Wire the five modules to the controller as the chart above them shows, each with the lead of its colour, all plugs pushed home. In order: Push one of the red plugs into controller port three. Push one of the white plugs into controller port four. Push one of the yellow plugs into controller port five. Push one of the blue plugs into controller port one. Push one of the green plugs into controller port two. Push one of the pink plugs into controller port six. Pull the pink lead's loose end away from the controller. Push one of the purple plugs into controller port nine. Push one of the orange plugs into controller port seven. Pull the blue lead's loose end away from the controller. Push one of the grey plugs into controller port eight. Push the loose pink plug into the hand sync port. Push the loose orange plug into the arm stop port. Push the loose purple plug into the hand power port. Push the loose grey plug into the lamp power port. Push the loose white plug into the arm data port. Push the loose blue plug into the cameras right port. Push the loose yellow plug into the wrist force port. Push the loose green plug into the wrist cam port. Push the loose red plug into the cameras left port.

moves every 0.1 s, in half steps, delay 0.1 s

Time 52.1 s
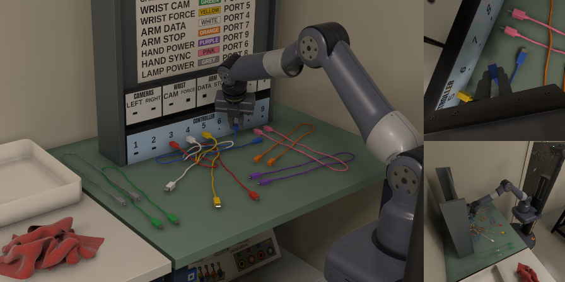C524 R521683695507590543599500484016e567595611

R424484425499474502500
R424482425499474502500
R426484426500474500500
R427482424500474500500
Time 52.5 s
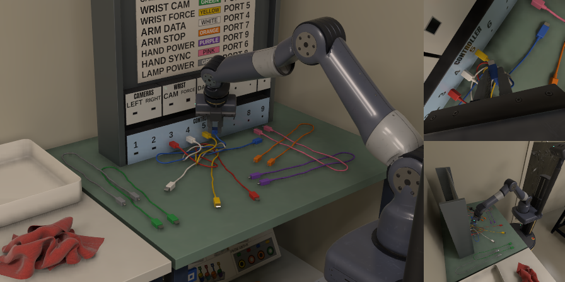C524 R504680679499590543600500503016e562591603

R425482423499472502500
R428482426499474502500
R428482426499474502500
R426482426497474501500
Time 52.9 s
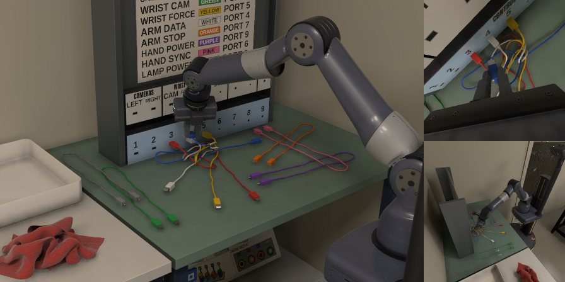C524 R488677663490590542597500523016e558589594

R424482425497474501500
R426490428499472502500
R430516450499470502500
R435546480499468502500
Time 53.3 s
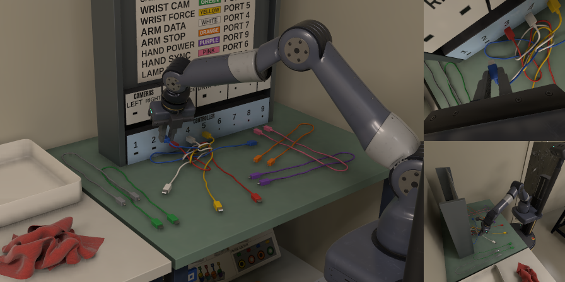C524 R471674647481590538591501542016e553590588

R447566511499470502500
R460566531499476502500
R477542530
R490514518
